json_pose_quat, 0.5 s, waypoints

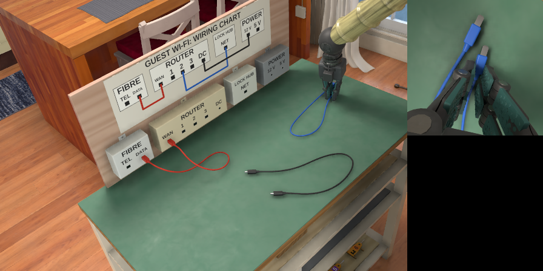R 882 -263 22, 9 -13 -99, -83 -56 0, 12. Camera -137 584 970, 73 -24 -64, -42 -90 -13
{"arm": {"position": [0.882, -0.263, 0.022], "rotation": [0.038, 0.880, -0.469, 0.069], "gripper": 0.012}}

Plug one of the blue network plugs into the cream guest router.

{"arm": {"position": [0.884, -0.213, 0.089], "rotation": [-0.056, 0.915, -0.400, 0.004], "gripper": 0.000}}
